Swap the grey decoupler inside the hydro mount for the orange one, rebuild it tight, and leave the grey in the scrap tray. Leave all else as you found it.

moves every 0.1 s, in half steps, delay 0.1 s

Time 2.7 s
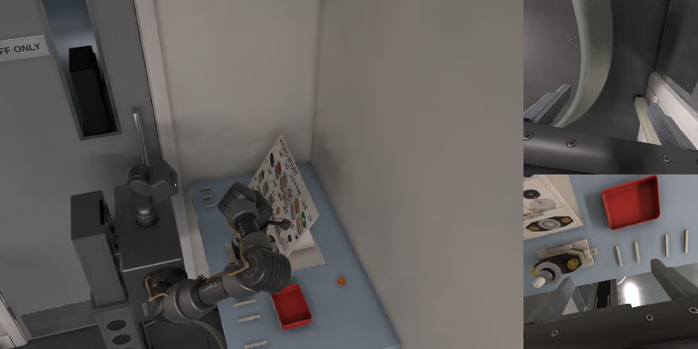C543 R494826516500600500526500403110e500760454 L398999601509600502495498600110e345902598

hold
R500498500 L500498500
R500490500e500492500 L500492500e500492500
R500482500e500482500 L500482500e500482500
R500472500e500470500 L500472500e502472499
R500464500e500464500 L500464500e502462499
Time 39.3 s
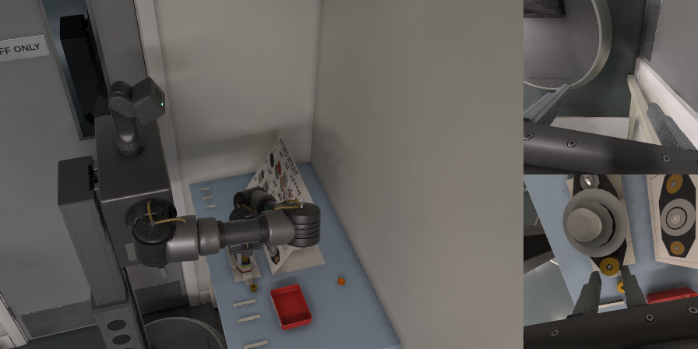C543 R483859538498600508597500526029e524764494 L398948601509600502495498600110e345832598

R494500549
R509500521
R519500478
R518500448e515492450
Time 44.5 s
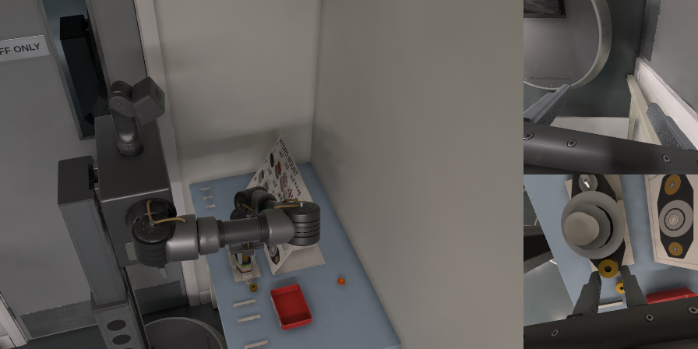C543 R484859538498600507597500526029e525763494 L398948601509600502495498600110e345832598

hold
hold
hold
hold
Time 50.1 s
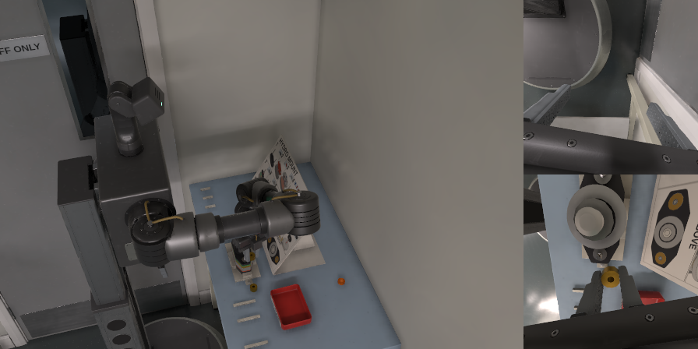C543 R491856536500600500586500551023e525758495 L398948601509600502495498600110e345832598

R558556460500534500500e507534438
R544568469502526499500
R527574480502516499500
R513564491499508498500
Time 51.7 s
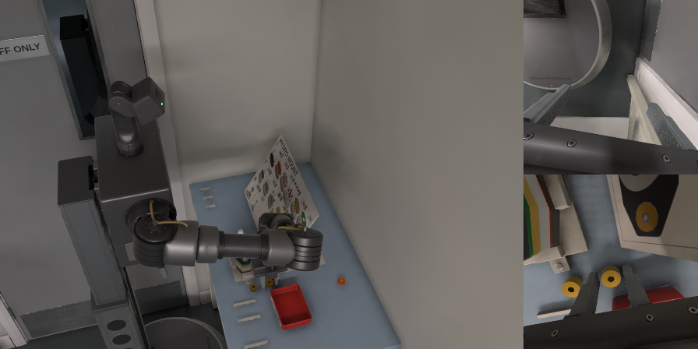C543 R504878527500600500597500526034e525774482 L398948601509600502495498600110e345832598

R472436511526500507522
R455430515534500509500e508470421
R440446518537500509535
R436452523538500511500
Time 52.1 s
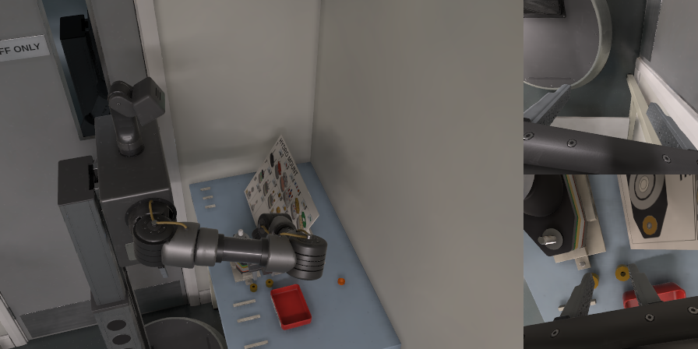C543 R497867530496598517597500526057e526770472 L398948601509600502495498600110e345832598

R436454530536500512511
R446456549536500512500
R456462564535500510500
R477476549523500506500
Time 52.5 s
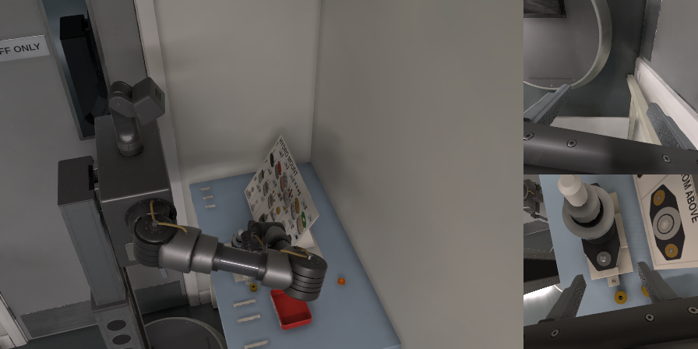C543 R485858537489590542597500526075e525773459 L398948601509600502495498600110e345832598

R491490523
R498498504503500501500
hold
hold
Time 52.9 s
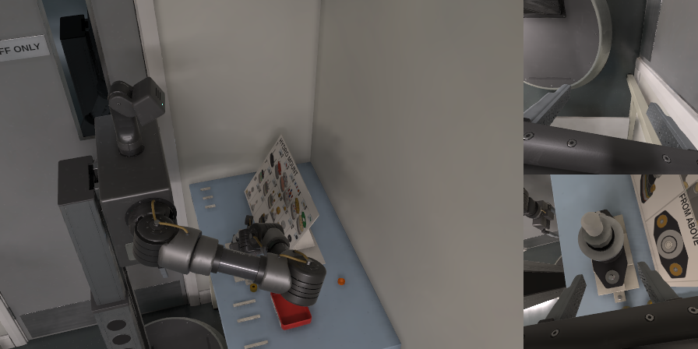C543 R483856542487587548597500526075e524776458 L398948601509600502495498600110e345832598

R495518515500500500497
R491534530500500500494
R489540538e497532543
R490536535500498500495
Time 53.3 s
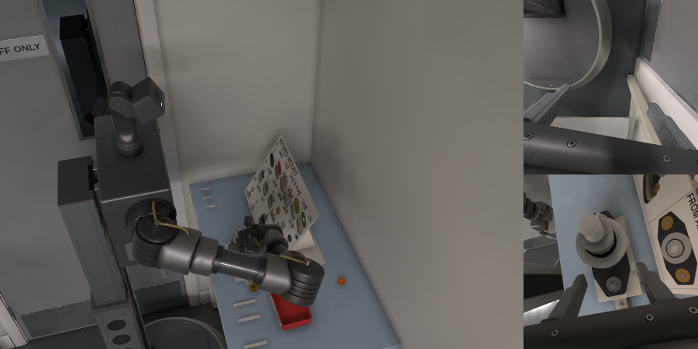C543 R482860546487587548597500526069e523780460 L398948601509600502495498600110e345832598

R491530530
R493524522
R498512511
hold
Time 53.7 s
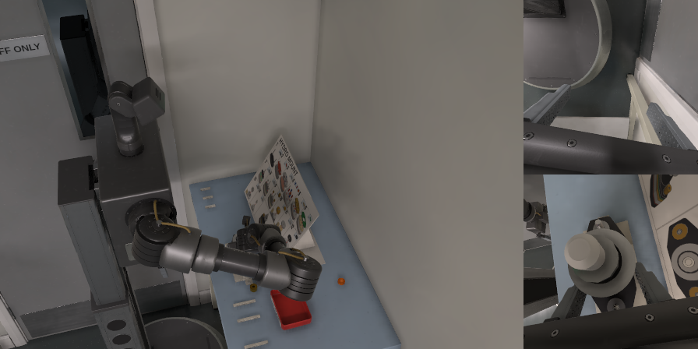C543 R480866551486587548596500527066e522785467 L398948601509600502495498600110e345832598

R501500502
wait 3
R500500500500500500479
hold
hold
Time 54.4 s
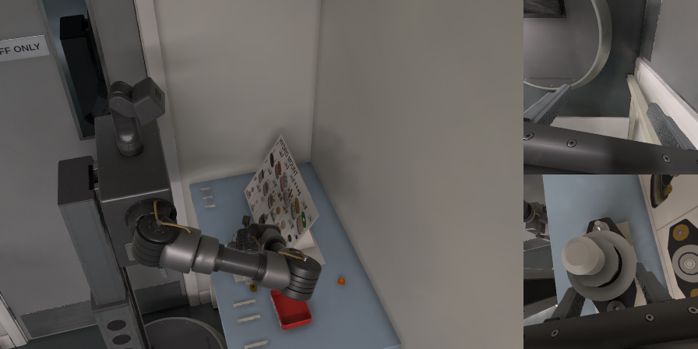C543 R480866551487587548596500527060e522785468 L398948601509600502495498600110e345832598

hold
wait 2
R499488498
R499476498
R500462500
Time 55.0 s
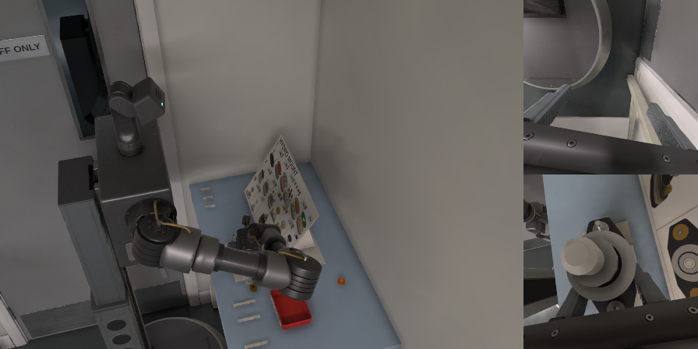C543 R480865551487587548596500527058e522785468 L398948601509600502495498600110e345832598

R500454500
R500444500
R499444498
R500462500
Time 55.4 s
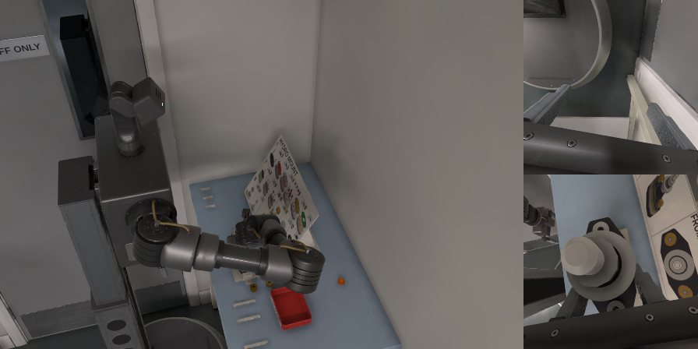C543 R480856551487587548596500527058e524779469 L398948601509600502495498600110e345832598

hold
hold
R500496500
hold
R500494478e499494477
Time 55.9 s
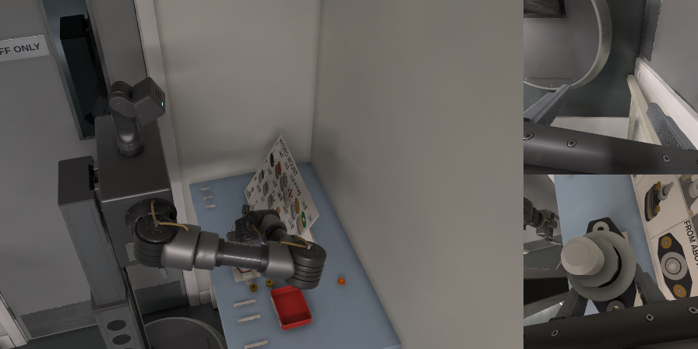C543 R480853551487587548596500527058e525775470 L398948601509600502495498600110e345832598

R505492442e495492437
R509492411e489492398
R510492398e480490384
R507494397e472490380
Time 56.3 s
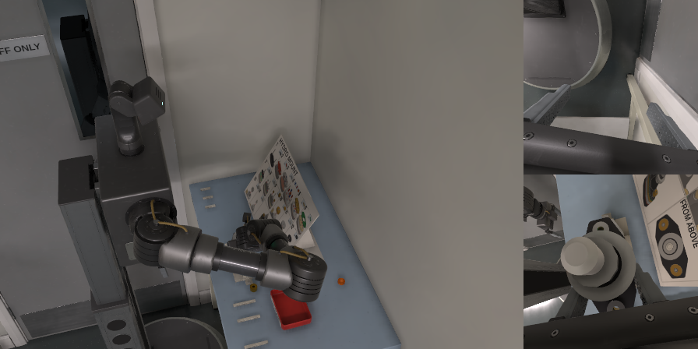C543 R482852539487587548596500527058e525774459 L398948601509600502495498600110e345832598

R508496402e463494376
R508506409e454498382
R508522414e446508392
R508540416e441516402
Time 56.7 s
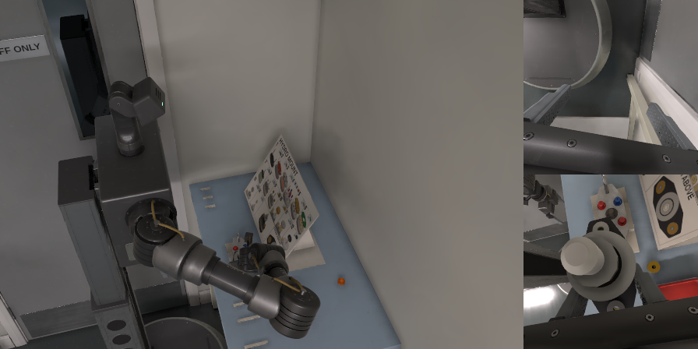C543 R484853520487587548596500527058e518773434 L398948601509600502495498600110e345832598

R507550419e440518410
R505554427e443518427
R505556435e449518443
R504554452e461520461
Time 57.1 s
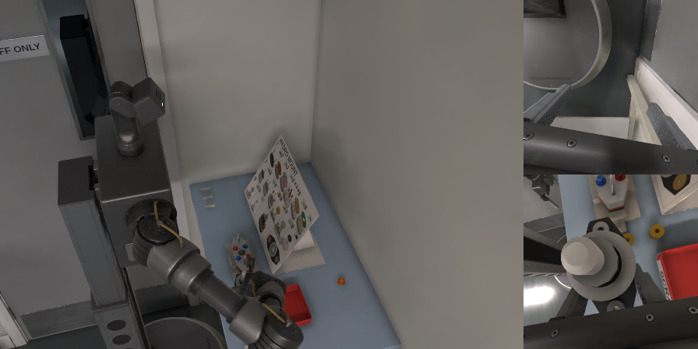C543 R485864504486587548596500527058e506776417 L398948601509600502495498600110e345832598

R503548475e479522485
R502540492e491522501
R500528500e498516504
R500514500e497510502
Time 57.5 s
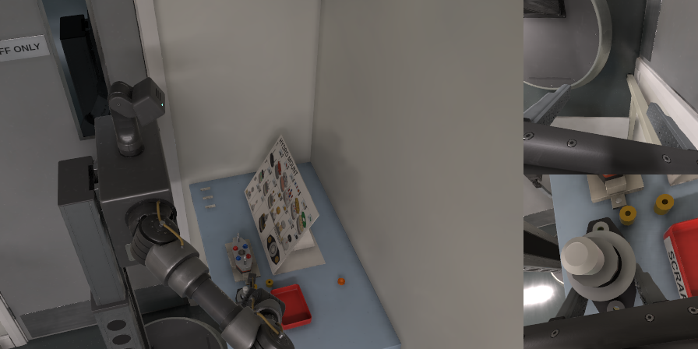C543 R486874499486587548596500527058e501781412 L398948601509600502495498600110e345832598

Re498502501
R497500499500502500512
hold
R500500500500500500500
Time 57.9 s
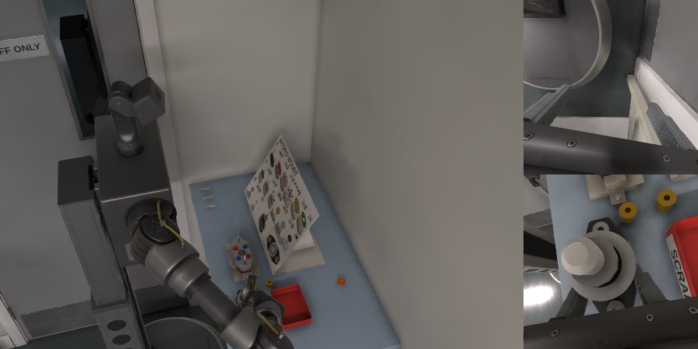C543 R486876499487587548597500526060e501782413 L398948601509600502495498600110e345832598

hold
hold
hold
R508466471493500497500
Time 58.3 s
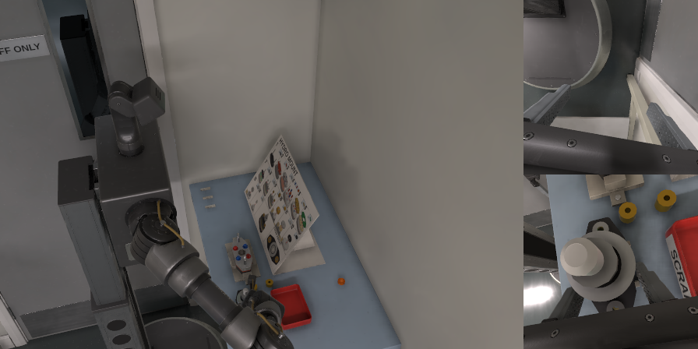C543 R486876499487587548596500526070e501782413 L398948601509600502495498600110e345832598

R517432446486500497496
R535414451481500496500
R551418479480500494488
R562428519480500494500e562434555
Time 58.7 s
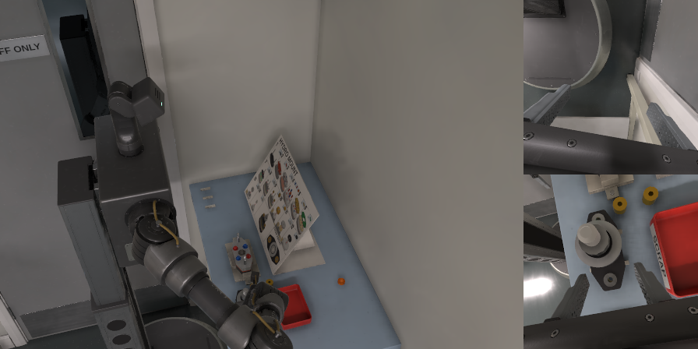C543 R490863491489591540597500526059e500773408 L398948601509600502495498600110e345832598

R564444554481500496493
R544462583481500496500
R520478601481500496493
R496490608482500495500
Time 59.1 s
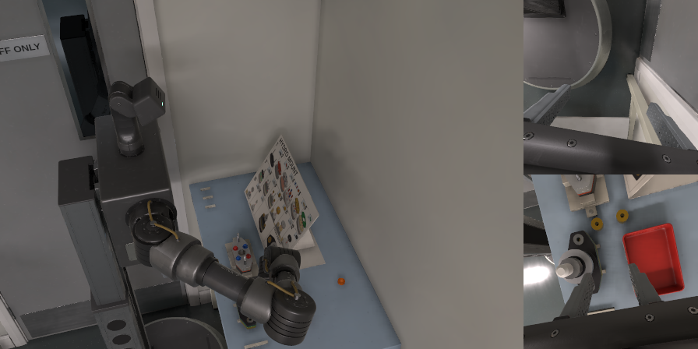C543 R501853503492596528597500526044e514762424 L398948601509600502495498600110e345832598

R481496607482500495493
R469500603483500496500e539486685
R461500602485500495493
R453500597485500495500
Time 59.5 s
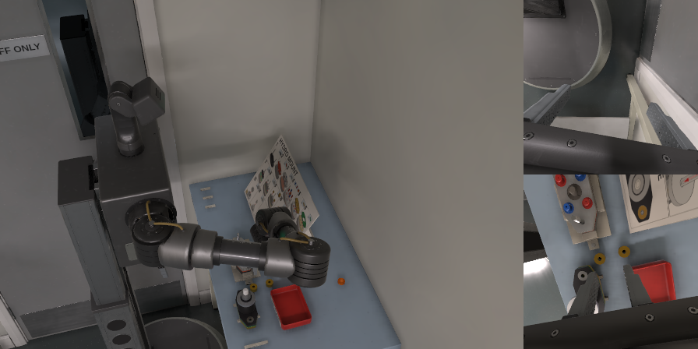C543 R497852524495599516597500526030e527759460 L398948601509600502495498600110e345832598

R448500596485500495493
R444500594483500496500
R443502592485500495497
R451522575488500496500
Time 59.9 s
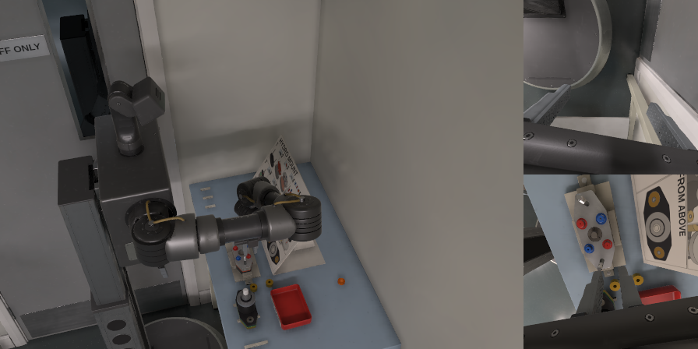C543 R486852544498600505597500526020e525758494 L398948601509600502495498600110e345832598

R464544552491500497500e462530589
R483556525e476538547
R495552508
R502532499
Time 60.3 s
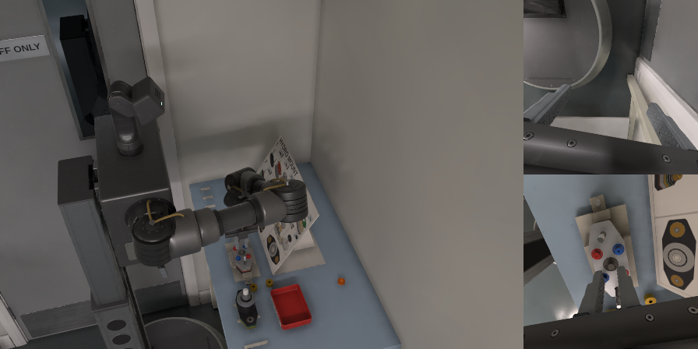C543 R480861553500600499597500526020e517763514 L398948601509600502495498600110e345832598

R501512497
hold
hold
hold
